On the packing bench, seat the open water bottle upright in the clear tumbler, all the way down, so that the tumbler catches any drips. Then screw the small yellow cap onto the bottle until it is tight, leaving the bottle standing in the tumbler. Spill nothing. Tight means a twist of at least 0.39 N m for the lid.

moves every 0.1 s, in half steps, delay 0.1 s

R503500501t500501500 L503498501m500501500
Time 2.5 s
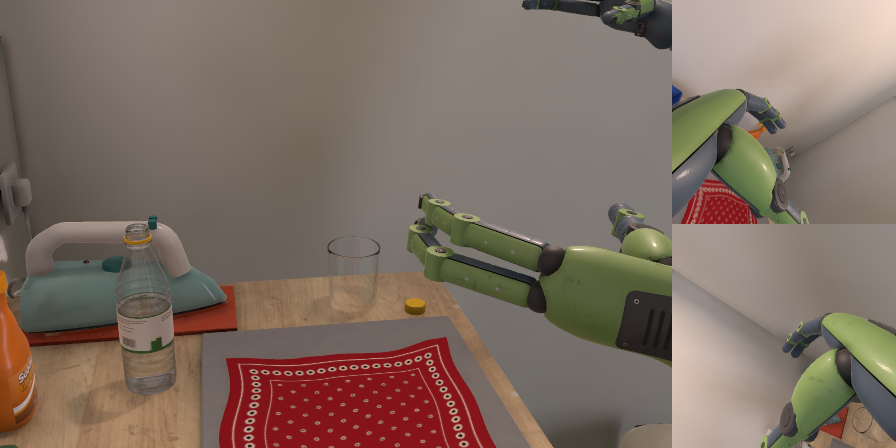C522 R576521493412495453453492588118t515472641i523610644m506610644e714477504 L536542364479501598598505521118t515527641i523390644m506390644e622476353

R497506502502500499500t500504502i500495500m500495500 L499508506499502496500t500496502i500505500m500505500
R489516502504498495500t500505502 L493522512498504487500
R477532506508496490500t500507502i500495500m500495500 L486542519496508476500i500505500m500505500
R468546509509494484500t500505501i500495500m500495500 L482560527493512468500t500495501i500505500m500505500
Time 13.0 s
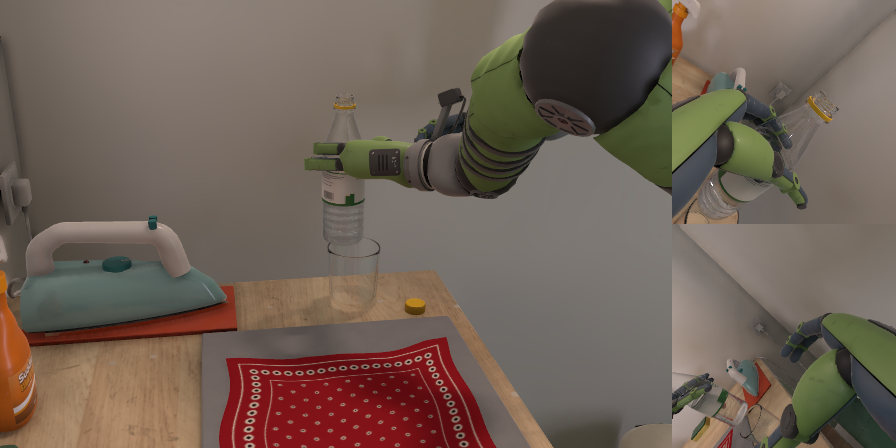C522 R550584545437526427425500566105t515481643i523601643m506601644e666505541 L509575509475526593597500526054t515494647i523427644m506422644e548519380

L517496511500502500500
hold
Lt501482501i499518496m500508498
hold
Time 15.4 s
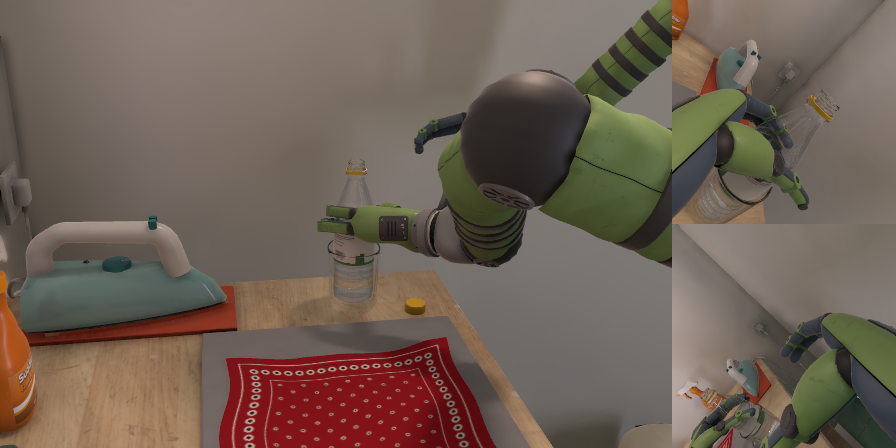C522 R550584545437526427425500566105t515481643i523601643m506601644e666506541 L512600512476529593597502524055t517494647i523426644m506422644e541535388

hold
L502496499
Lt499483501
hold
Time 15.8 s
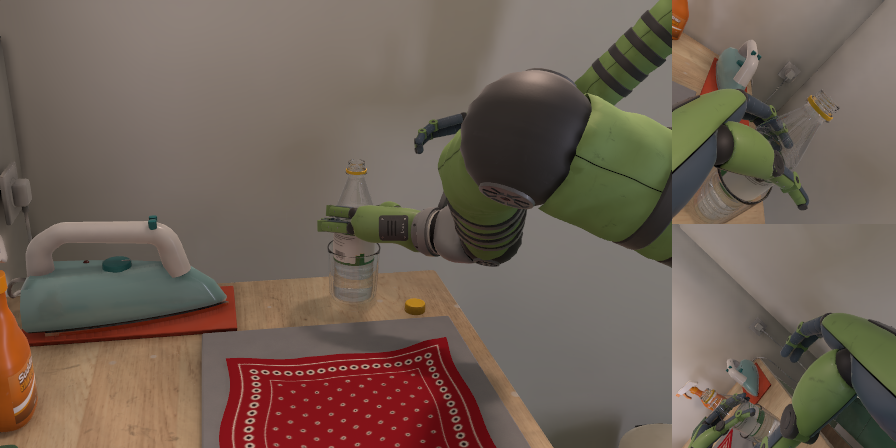C522 R550584545437526427425500566105t515481643i523601643m506601644e666506541 L512600512476529593597502524055t516494647i523426644m506422644e541535388

hold
hold
hold
hold
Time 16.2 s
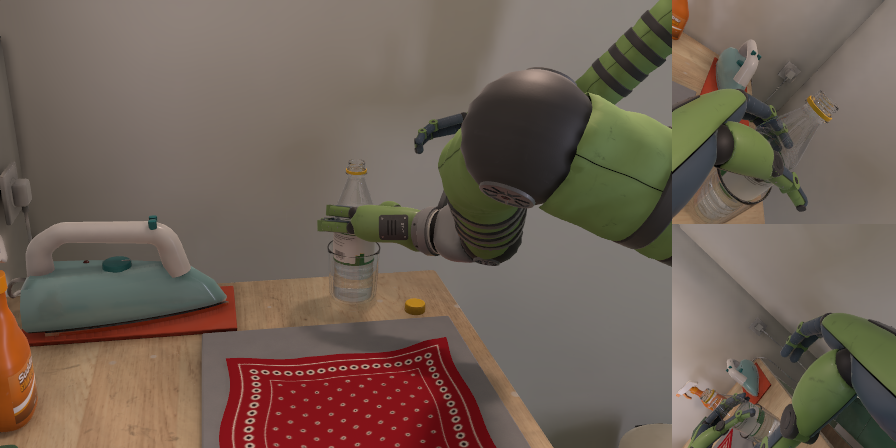C522 R550584545437526427425500566105t515481643i523601643m506601644e666506541 L512600512476529593597502524055t515495646i523427644m506422644e541535388

hold
Lt501483502i498516497m500507498
Lt501492501i499508499m500503499
Lt500501500i500500501m500500501
Li500499500m500499500
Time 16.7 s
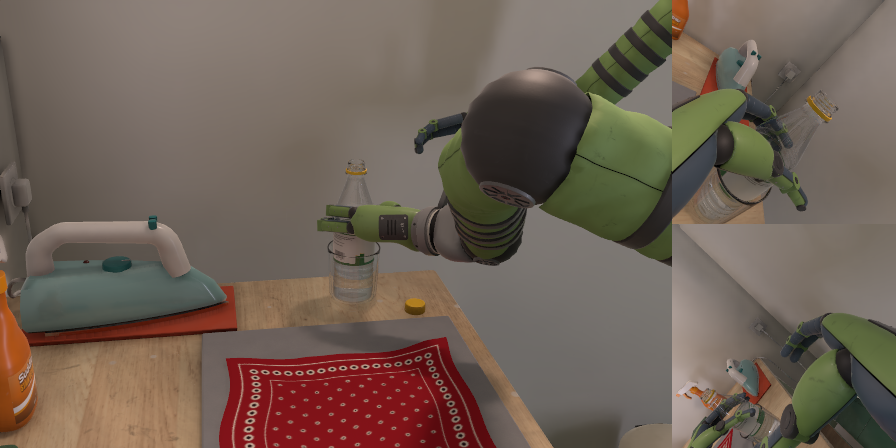C522 R550584545437526427425500566105t515481643i523601643m506601644e666506541 L512600512476529593597502524057t515495646i523426644m506422644e541535388

Lt500501500m500499500
Lt500501500i500499499m500498499
Lt500502500i500498500m500497500
Lt500509498i500488500m500491500
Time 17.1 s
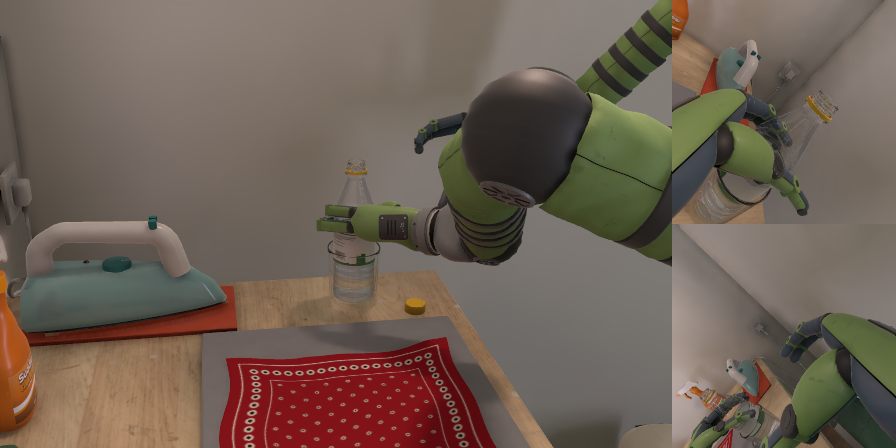C522 R550584545437526427425500566105t515481643i523601643m506601644e666506541 L512600512476529593597502524063t515499646i523423644m506419644e541535388

Lt500516497i500481499m500487499
Lt500517498i500480499m500485499
Lt501510499m500488499
Lt501505499m500493500
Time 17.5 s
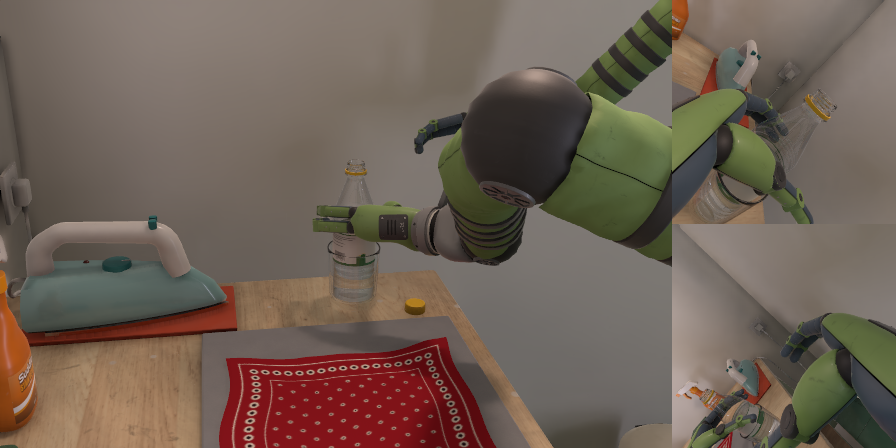C522 R550584545437526427425500566105t515481643i523601643m506601644e666506541 L512600512476529593597502524096t515515644i523402643m506404644e541535388

Lt500504499
hold
Lt500502499
Lt500501499
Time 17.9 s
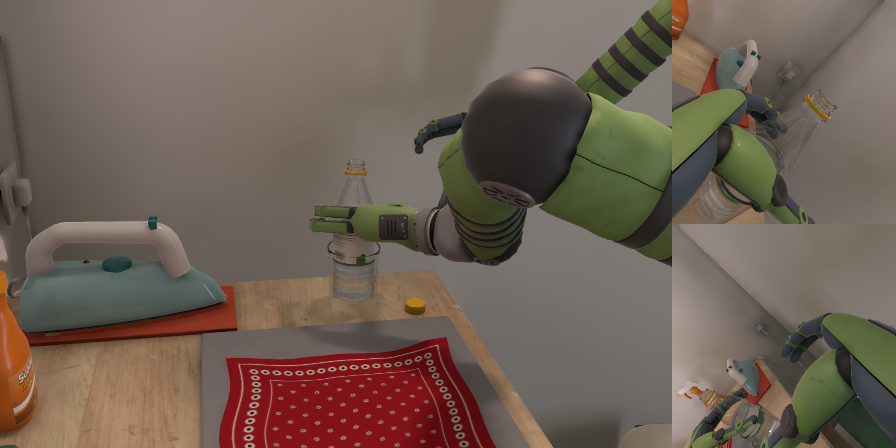C522 R550584545437526427425500566105t515481643i523601643m506601644e666506541 L512600512476529593597502524104t515518644i523400643m506399644e541535388

hold
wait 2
L504496485
L508494461
L512484432
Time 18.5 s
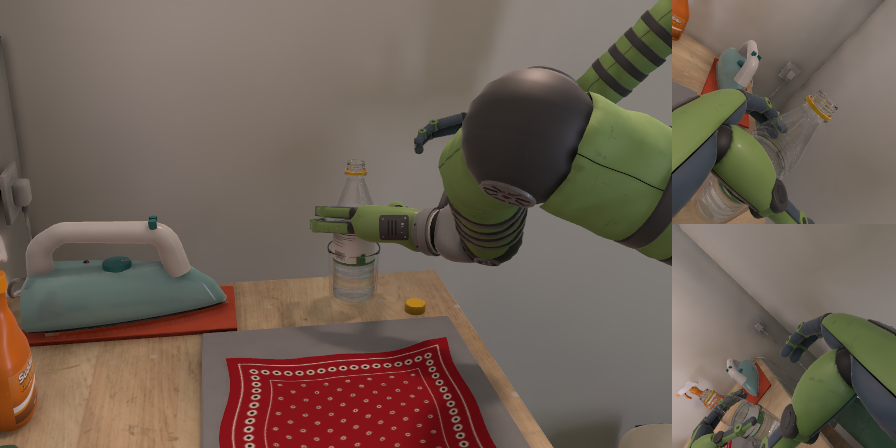C522 R550584545437526427425500566105t515481643i523601643m506601644e666506541 L512600511476529593597502524104t515519643i523400643m506399644e541535388

L515474403
L519464388499498498500
L523464386494496494500
L525474416485494488500
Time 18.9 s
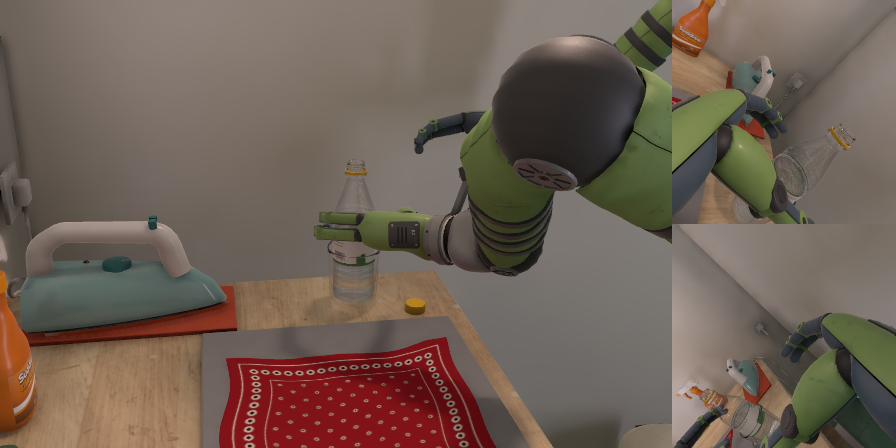C522 R550584545437526427425500566105t515481643i523601643m506601644e666506541 L515595494475530592597501525104t515519643i523400643m506399644e544527376

R502498499 L524490460474492483500
L524502496468488481500
L523508516464486478500
L523506521463486477500e528458553
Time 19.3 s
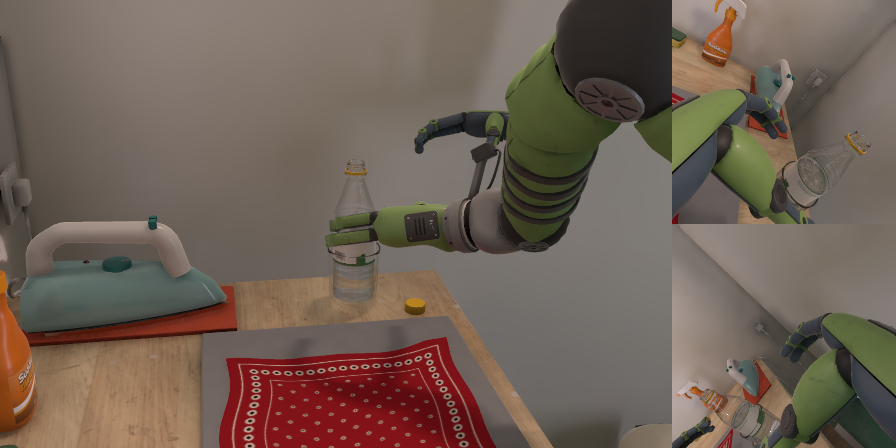C522 R550584545437526427425500566105t515481643i523601643m506601644e666506541 L518595486474546585595496531104t515519643i523400643m506399644e552514371

L523506521463486477500
L523504521463486477500
L522506522463486477500
L522504522463486477500
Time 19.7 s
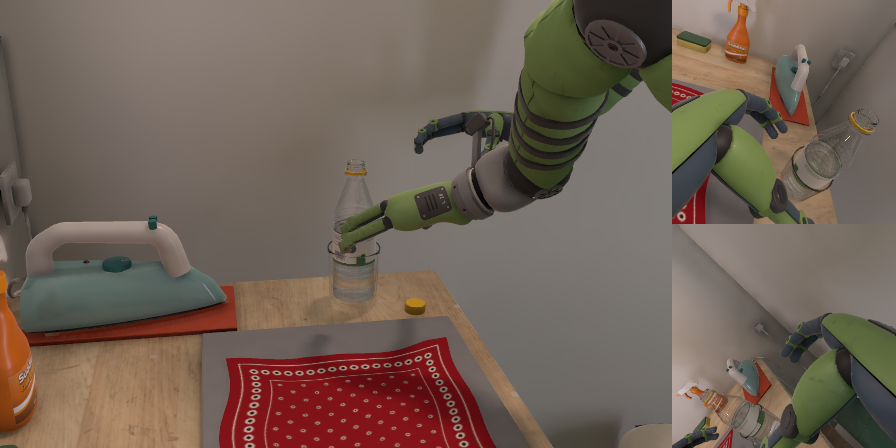C522 R550584545437526427425500566105t515481643i523601643m506601644e666505541 L522598489475567570591492541104t515519643i523400643m506399644e557507380

L522506522463486477500
L522506522464486476500
L522510522464486476500
L520512523463486477500
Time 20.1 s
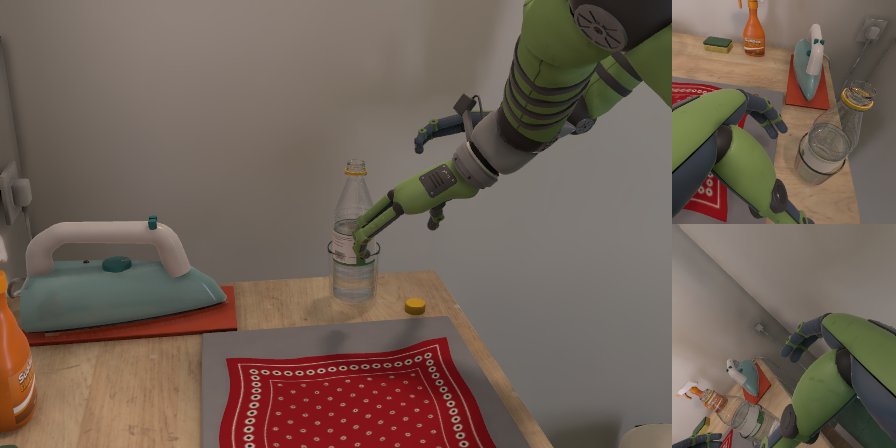C522 R550584545437526427425500566105t515481643i523601643m506601644e666505541 L526600492480584551586489550104t515519643i523400643m506399644e559506391

L520516523463486477500
L520518523463486477500
L519524521464486476500
L520528523466488477500
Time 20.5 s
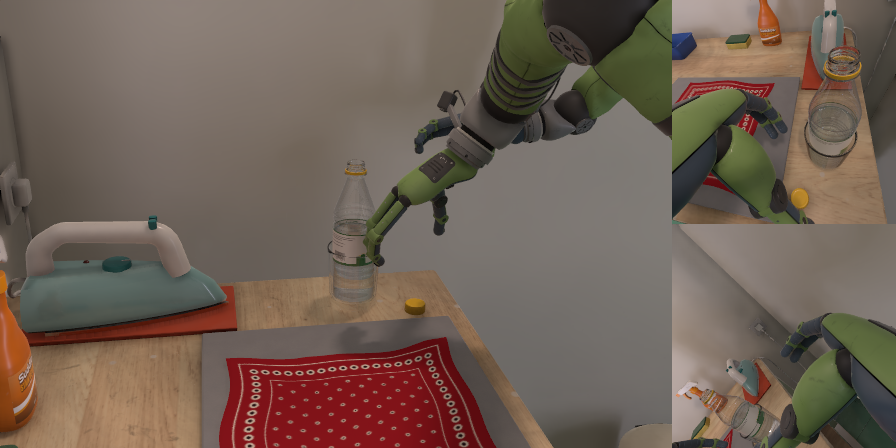C522 R550584545437526427425500566105t515481643i523601643m506601644e666505541 L530604495490595529579490560104t515519643i523400643m506399644e558511404

L519534521466488477500
L515532519469488482500
L512528514476490485500
L508516509484494491500
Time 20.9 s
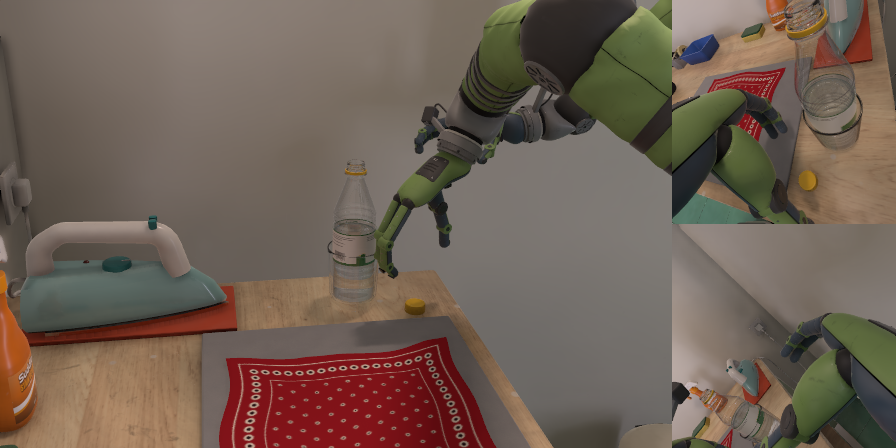C522 R550584545437526427425500566105t515481643i523601643m506601644e666505541 L533610498501600509573494568104t515519643i523400643m506399644e557520418

hold
hold
L501500497
hold
hold
